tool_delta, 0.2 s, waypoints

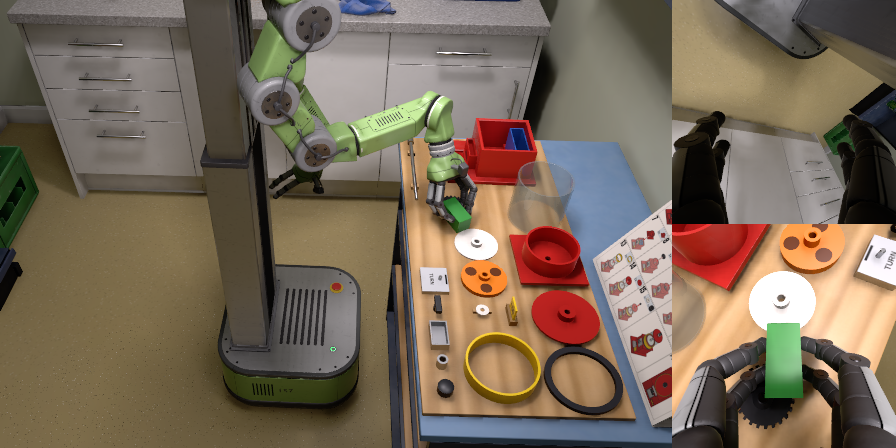R 302 1043 1110, 27 87 -41, -89 5 -46, 30, tips 18 -23 146, 18 23 146, -18 23 146, -18 -23 146. L -118 1348 1546, -43 87 26, -82 -25 -51, 126, tips 18 74 147, 18 -74 147, -18 -74 147, -18 74 147. Base. Camera 1939, 1 70 71, 100 -1 0

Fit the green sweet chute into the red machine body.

R519494471503496504485t500513495i500480493m500481494r500519493 L500500500500499499500 B500500500
